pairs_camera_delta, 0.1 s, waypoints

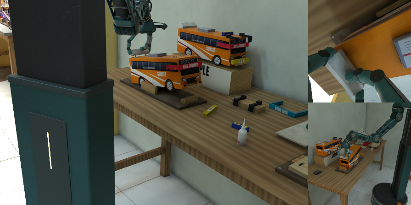R -47 -237 1526, -5 91 40, -36 36 -86, 78, tips 0 -58 152, -17 -10 135, -55 32 152. Base. Camera 481, 3 -93 -36

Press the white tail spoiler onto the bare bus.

position x=+1 y=+9 z=+2 rotation rx=+1.2 ry=-0.2 rz=+1.5 grip=-15 thumb thumb_x=-1 thumb_y=+26 thumb_z=-4 index index_x=+1 index_y=+0 index_z=+0 middle middle_x=+42 middle_y=-10 middle_z=-5
